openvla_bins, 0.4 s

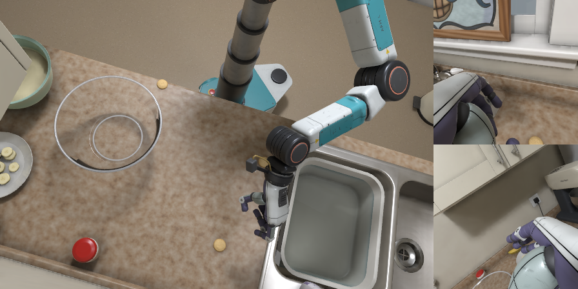R -346 -437 697, 43 90 9, -85 44 -29, 93, tips 15 -10 122, 21 103 119, 4 105 123, -13 105 119, -28 101 98. L 78 188 776, -57 48 67, -42 -87 27, 25, tips 16 -17 107, 16 -79 105, 6 -36 87, -9 -31 78, -18 -32 70. Camera 950, 11 -32 -94

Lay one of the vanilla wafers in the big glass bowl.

128 128 128 128 128 128 255 128 128 128 128 128 128 128 128 128 128 128 128 128 128 128 124 161 175 136 137 127 70 128 128 128 128 128 128 128 128 128 128 128 128 128 128 128
